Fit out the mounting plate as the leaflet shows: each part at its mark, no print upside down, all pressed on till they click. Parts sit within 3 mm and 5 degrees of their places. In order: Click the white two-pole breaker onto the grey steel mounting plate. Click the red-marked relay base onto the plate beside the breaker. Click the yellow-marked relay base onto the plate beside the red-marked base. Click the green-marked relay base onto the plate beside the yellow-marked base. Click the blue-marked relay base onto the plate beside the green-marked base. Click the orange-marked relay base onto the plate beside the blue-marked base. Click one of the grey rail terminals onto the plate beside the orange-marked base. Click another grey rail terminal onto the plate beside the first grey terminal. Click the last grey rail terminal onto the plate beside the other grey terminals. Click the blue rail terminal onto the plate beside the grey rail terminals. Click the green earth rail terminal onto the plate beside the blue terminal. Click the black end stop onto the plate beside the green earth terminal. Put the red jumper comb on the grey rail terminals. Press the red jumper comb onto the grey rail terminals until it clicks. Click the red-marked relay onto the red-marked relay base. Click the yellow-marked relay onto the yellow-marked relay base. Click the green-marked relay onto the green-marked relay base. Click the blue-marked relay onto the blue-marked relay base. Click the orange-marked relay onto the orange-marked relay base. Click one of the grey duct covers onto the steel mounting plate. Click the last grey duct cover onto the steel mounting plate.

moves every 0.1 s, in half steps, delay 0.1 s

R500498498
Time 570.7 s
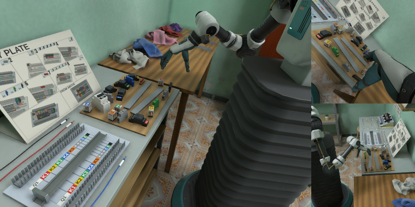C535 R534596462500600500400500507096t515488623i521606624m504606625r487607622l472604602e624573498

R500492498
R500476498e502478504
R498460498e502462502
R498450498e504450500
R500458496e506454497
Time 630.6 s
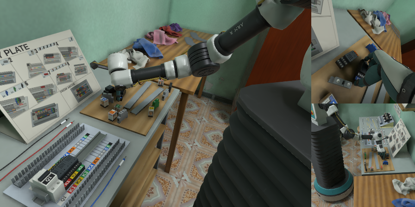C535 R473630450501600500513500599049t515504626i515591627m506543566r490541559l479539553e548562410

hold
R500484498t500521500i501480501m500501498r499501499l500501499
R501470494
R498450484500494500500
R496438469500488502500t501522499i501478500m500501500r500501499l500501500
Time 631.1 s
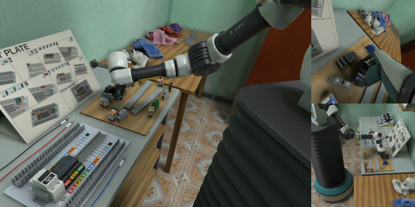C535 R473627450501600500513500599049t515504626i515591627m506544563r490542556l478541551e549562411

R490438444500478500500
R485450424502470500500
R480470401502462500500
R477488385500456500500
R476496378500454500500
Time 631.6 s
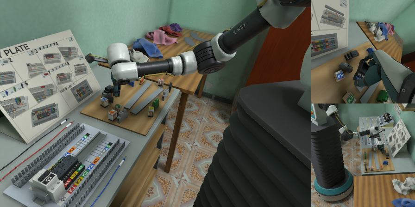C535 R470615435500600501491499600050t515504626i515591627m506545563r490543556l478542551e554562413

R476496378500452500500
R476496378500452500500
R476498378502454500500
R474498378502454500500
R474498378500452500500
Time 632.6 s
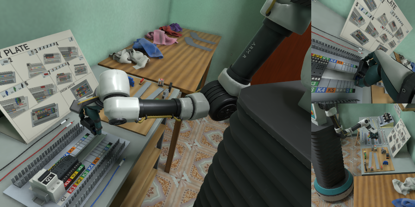C535 R458616373500600503420498560049t515504626i515591627m506545563r490543556l478542551e556578371

R486546418500468500500
R491544443500478500500
R494530465500486502500
R498514486
hold
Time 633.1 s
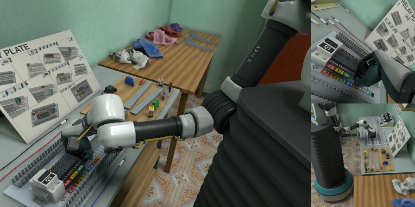C535 R454625354499600504408498538049t515504626i515591627m506545563r490543556l478542551e556578359

R504498498500500500500
hold
hold
R498502496t502525499i501477500
R497506492500498498500t502526498i501476500
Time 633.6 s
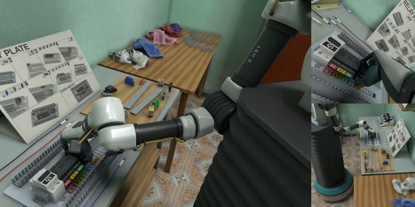C535 R454626354499600504407498537049t515504626i515591627m506545563r490543556l478542551e556578359

R499510492t502527498i501475499
R502514496
R502518498
R502516500
R502516500
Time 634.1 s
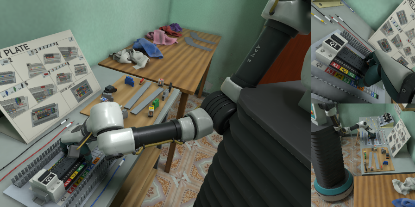C535 R453629353500600504407498536049t516504625i514591627m506545563r490543556l478542551e555578358

R502522500
R504522500
hold
hold
R504514498t501521500i502482501
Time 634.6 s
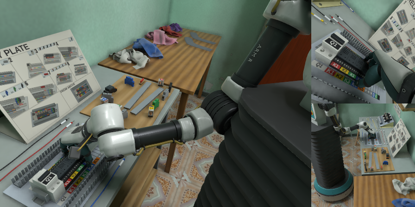C535 R453630353499600503407498536050t515503625i514590627m506545563r490543556l478542551e555577358

R504508498t500507501i500494501
R504504498t500499500i500501500
R502500500t500497500i500502500
R504488502t500495500i500504500
R503472506500498500500t500487498i501510498m500499505r500498504l501498502
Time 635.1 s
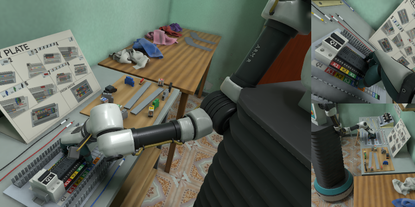C535 R453630353500600503407499536054t515500625i514593627m506545563r490543556l478542551e555578358

R506452521500492500500i501510498m500498507r500499504l501497503
R507440541500484500500i501507498m500498508r500498507l500499503
R508440567500476500500i501503499m500500506l500499506
R512452588500468498500i501503499r500500503
R514470604498462498500m500501502r500500502
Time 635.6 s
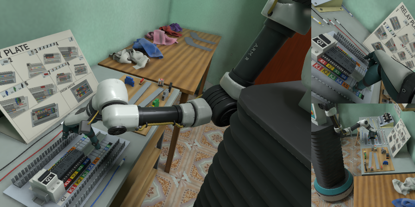C535 R455619364500600503403499524070t515488623i515603625m506543572r490540563l478539557e557578368

R517486615498458498500i500503499r500500502l501500502
R516494619498456500500m500500501
R516496619498456500500r500500501
R516496617498458498500
R516498617498458498500
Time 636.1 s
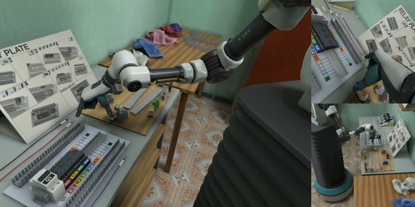C535 R458617394500600502401500486072t515488623i515605624m506544574r490540566l479539560e561567409

R513496608496460500500
R513496598496464500500
R511496592498468500500
R512498590500470500500
R512496588498468498500
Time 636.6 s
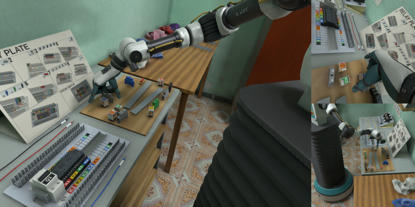C535 R462617421500600501411501455072t515488623i515605624m506544574r490540566l479539560e558540435

R510496582498470498500
R510494572498472500500
R510496554498478500500
R506494533498484500500
R504496515500492500500
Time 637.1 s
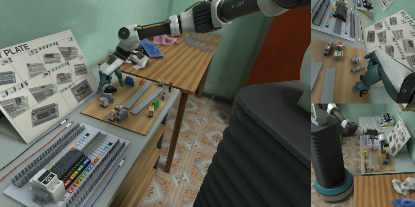C535 R464616440500600500424500436072t515488623i515605624m506544574r490540566l479539560e550533436

hold
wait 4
R502496496
hold
R502494496
hold
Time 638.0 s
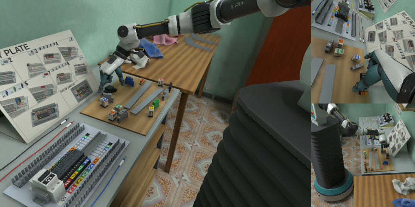C535 R464617441500600500425500434072t515488623i515605624m506544574r490540566l479539560e549534435

hold
hold
hold
B497497503
B492494507
B487490511
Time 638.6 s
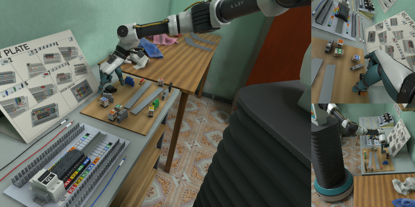C535 R463616441500600500425500433072t515488623i515605624m506544574r490540566l479539560e549534436

B483487515
B479484518
B476481521
B474478523
B471476525
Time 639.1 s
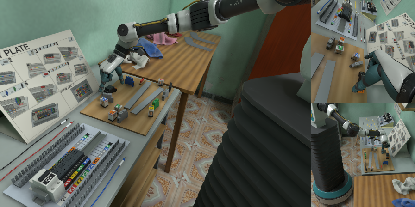C535 R463616444500600500430500429072t515488623i515605624m506544574r490540566l479539560e549534443

B469475527
B468474529
B467473529
B467473529
B469474528
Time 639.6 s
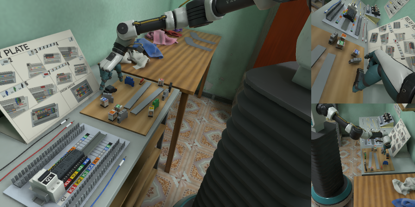C535 R462616449500600500438500422072t515488623i515605624m506544574r490540566l479539560e547534457

B470476527
B472477525
B474479523
B477482520
B480485517
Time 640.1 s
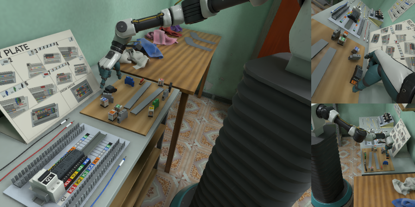C535 R461616453500600500446500416072t515488623i515605624m506544574r490540566l479539560e544534470

B484487514
B489491510
B494495506
hold
hold
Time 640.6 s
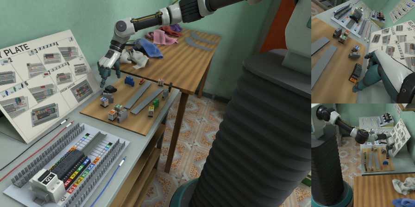C535 R460616455500600500449500414072t515488623i515605624m506544574r490540566l479539560e543534476

hold
hold
hold
hold
hold
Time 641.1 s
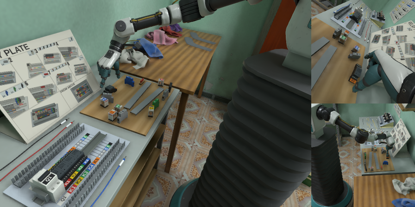C535 R460616454500600500449500414072t515488623i515605624m506544574r490540566l479539560e543534476

hold
R500512498t500502501i500498501
R498530500t500504501i500495501
R496542500t500504501
R496540500t500504501i500497501
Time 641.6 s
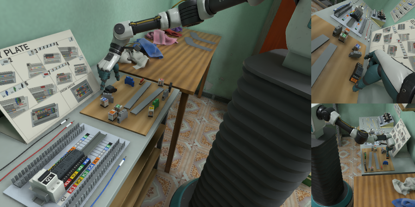C535 R460621455500600500449500414067t515490624i515601625m506544574r490540566l479539560e542537473

R498534498t500508502i500492502m500500499l500501499
R502526498t500503500i500498500m500499500l500501500
R504516498t500505501i500493501m500500499l500500499
R504510498t500514502i500485501m500500497r500500497l500500498
Rt501522502i501477501m500500497l501500497
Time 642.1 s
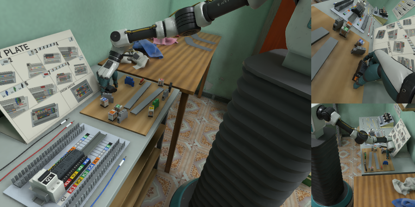C535 R459629455500600500449500414056t515498625i515593627m506544573r490540566l479539559e539544464

R504498496t500514501i500486501m500500497r500500497
Rt500509501i500491501m500500497r500500497l501501498
Rt499505500i500494500m500500497l501500498
Rt500503500i501496500m500500497r500500497l500500498
Rt500511501i501488500m500500497l500500498
Rt501521501i502479500m500500497r500501497l500500498
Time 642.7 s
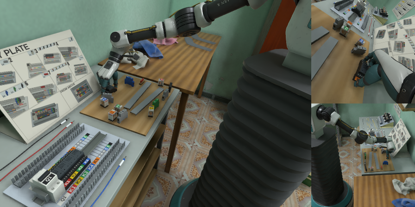C535 R459630455500600500449500414051t515501626i515590627m506544568r490540560l479540555e538545463

Ri501479500m500500497l500501498
Rt501523500i501477499m500501498r500501498
Rl500501499
Rm500501499r500501499l500501499
hold
R504492498
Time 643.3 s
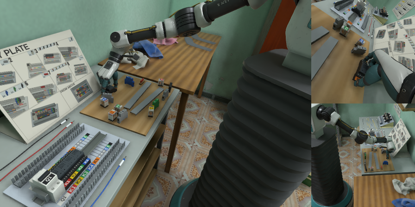C535 R459630455500600500449500414050t515502626i515589627m506545563r490542557l478541551e538545463

R502482500r499501499
R502470500
R502448496500502502500
R503432490500504502500
R503436474500512500500
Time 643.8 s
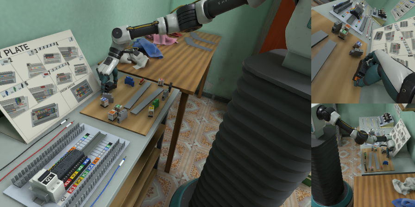C535 R459623455500600500449500414050t515502626i515589627m506545563r490543556l478542551e541542468

R501452454500520500500
R503472428500530500500
R500488411500536500500
R501496403498540500500
R497496403498540500500
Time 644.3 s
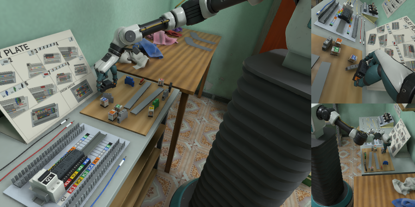C535 R459615439500600500431500428050t515502626i515589627m506545563r490543556l478542551e546536477

R497496405500540502500t499522500i502477499
R498496397500544502500
R499496389500548502500
R496496379500552502500
R495498375500554500500
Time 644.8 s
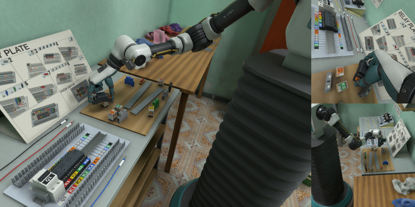C535 R458615413500600499408499460050t513502626i516589627m506545563r490543556l478542551e553558461

R497498371500556500500t502522500
R497498369502556500500
R497502371502556500500
R499508373500554500500
R499526385500550500500
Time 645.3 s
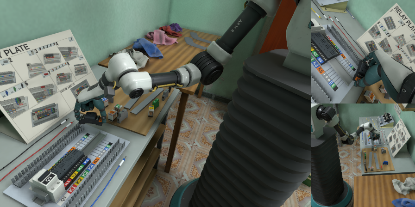C535 R457615380499600498400499508050t514502626i516589627m506545563r490543556l478542551e555573417

R500544401502542500500
R500546430502530500500
R503536454500518502500t503522500i501478499
R503520478500510502500
hold
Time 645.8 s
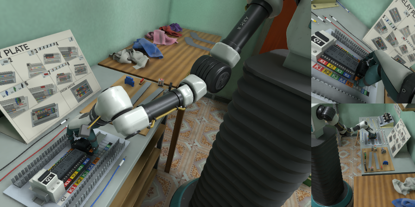C535 R456625361499600499407499536050t515502626i516589627m506545563r490543556l478542551e551565390

hold
R504496500
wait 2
R502496500
R502496502
hold
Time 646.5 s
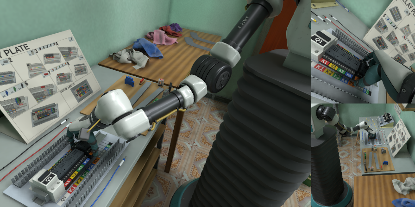C535 R456626360499600499407499537050t516502626i516589627m506545563r490543556l478542551e550564389

R502496502
Rt500522500
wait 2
R500500496502500500500t500524500i501476499
R499504492504500500500t500525499i501475498
R499508492t501526499i502474498
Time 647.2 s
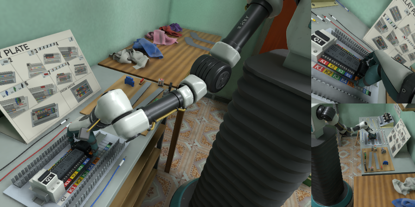C535 R456626360499600500407499537050t515502626i516589627m506545563r490543556l478542551e550564389

R502514498i502474498
R502514500
R502514500
R502516500
R504522500
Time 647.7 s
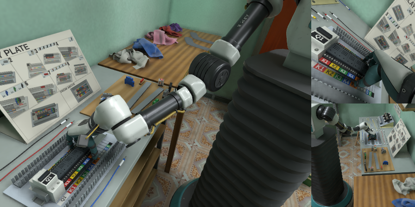C535 R455629360498600501407498537050t515501625i515588626m506545563r490543556l478542551e548562387

hold
R506520501
hold
hold
R506512501t501514501i501488500
R506508501502500500500t501500500i501500500
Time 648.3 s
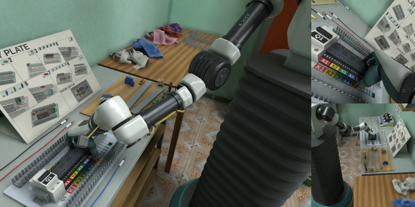C535 R455630359498600500407498537051t514501625i515587626m506545563r490543556l478542551e547561387

R506504501t500498500i500502500
R506498501t500497500i500503500
R505482505500496500500
R509470509500492500500t500499500
R516454522500482500500i500504500m500499505r500498503l500500502
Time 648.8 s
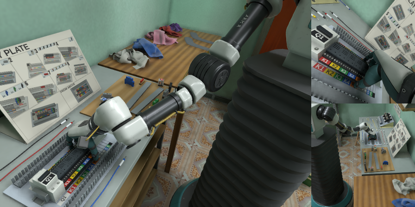C535 R455630360498600501407498536056t514497625i515591626m506545563r490543556l478542551e549563388

R520444533500474500500t501499500i500506500m500498507r500498506l500499503
R527446547500462498500t501498500m500498507r500498506l500499503
R533456560500450498500i500503499m500500506r500500502l501498505
R540468573500438498500r500500502
R543480582500430498500m500501503r500500502l500500503
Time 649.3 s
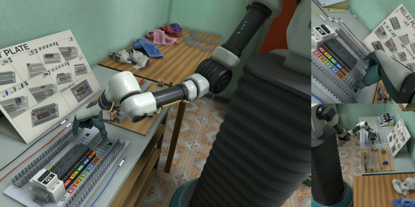C535 R461618370499600501401499510060t515495625i515598626m506543571r490540562l478540555e558573403

R546490584500426498500r500499503l500500502
R548496586500424498500r500500502
R548496586498426498500r500500502
R546496584498426498500
R543496578498430498500
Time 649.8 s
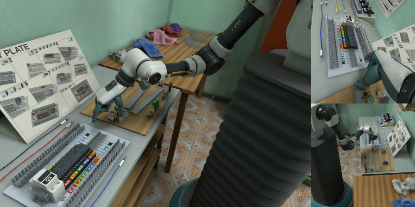C535 R472616391499600501414500448062t515495625i515599625m506544574r490540565l478539559e562572443

R536496567498442498500
R526496551498456498500
R516496534498472498500
R508496519498484498500
hold
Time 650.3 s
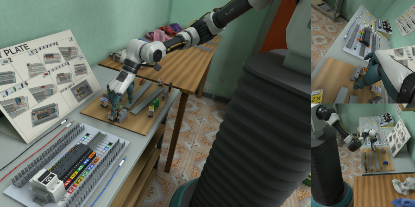C535 R481616407500600500447500415062t515495625i515599625m506544574r490540566l478539559e557552471

R500498502
hold
hold
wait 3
R500498496
hold
